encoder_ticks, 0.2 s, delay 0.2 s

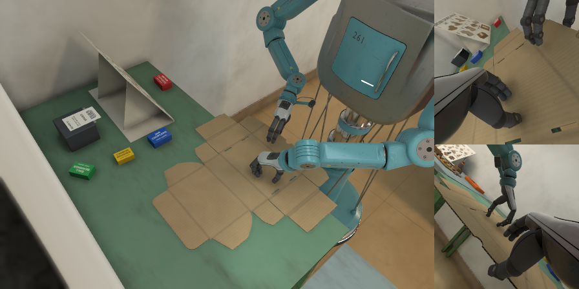R joints 28 42 -91 108 -54 -48 101, 354 -75 26, 45 25 -86, 75 41 51, 65, tips 15 5 124, 21 85 125, 4 86 125. L joints 40 16 -53 69 60 -52 -38, 483 42 18, 0 0 -100, -38 92 0, 40, tips 16 -18 125, 21 -72 125, 4 -73 125. Torso joints 410. Base. Camera 962 472 849, -37 -56 -74, -85 53 2
2370,2525,1008,3273,1436,1502,3199,65,15,5,124,21,85,125,4,86,125,2508,2228,1441,2828,2726,1451,1621,40,16,-18,125,21,-72,125,4,-73,125,410,0,0,2048

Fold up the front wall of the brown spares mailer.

2480,2516,1035,3375,1742,1403,3014,52,15,10,124,21,85,125,4,85,125,2497,2226,1441,2812,2733,1468,1601,25,15,-23,124,21,-72,125,4,-72,125,409,0,0,2048
